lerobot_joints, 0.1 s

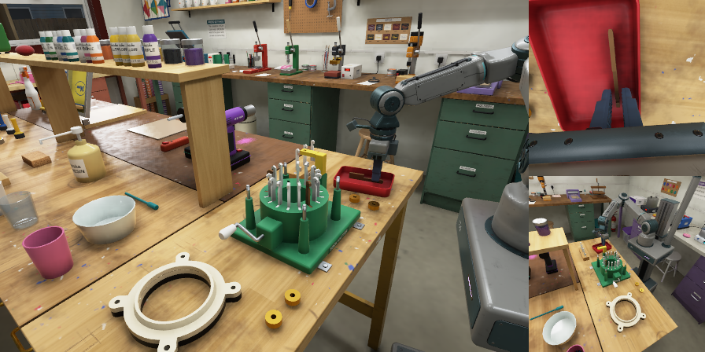R joints 96 70 83 126 -78 73 -150, 377 -242 887, 0 0 -100, -5 -100 0, 13. Torso joints 531. Camera 316 643 1312, 39 -80 -44, -91 -42 -4
{"j1.pos": 96.2, "j2.pos": 70.3, "j3.pos": 82.8, "j4.pos": 126.2, "j5.pos": -77.9, "j6.pos": 72.7, "j7.pos": -150.4, "grip.pos": 12, "t1.pos": 531.4}

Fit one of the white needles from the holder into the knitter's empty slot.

{"j1.pos": 96.9, "j2.pos": 68.2, "j3.pos": 86.0, "j4.pos": 125.5, "j5.pos": -74.2, "j6.pos": 74.2, "j7.pos": -151.6, "grip.pos": 12, "t1.pos": 531.8}
